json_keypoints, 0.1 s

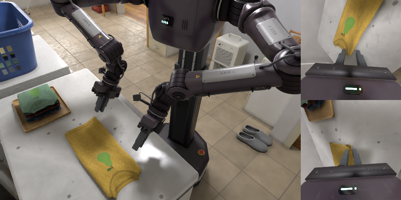R 433 -178 55, 50 -15 -85, -82 23 -52, 14. L 502 84 76, 61 -16 -78, -79 -16 -59, 33. Base. Camera 837 362 665, -62 -42 -66, -56 83 0
{"right": {"points": [373.4, -159.6, 157.5, 447.4, -182.0, 64.2, 419.1, -174.0, 46.2]}, "left": {"points": [429.0, 103.7, 168.7, 481.3, 80.1, 60.1, 523.1, 88.3, 91.2]}, "base": [0.0, 0.0, 0.000]}

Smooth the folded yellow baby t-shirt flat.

{"right": {"points": [384.2, -163.2, 161.7, 452.8, -183.7, 63.8, 423.5, -175.2, 47.6]}, "left": {"points": [430.6, 92.7, 175.0, 480.3, 66.4, 65.5, 523.8, 81.2, 95.4]}}
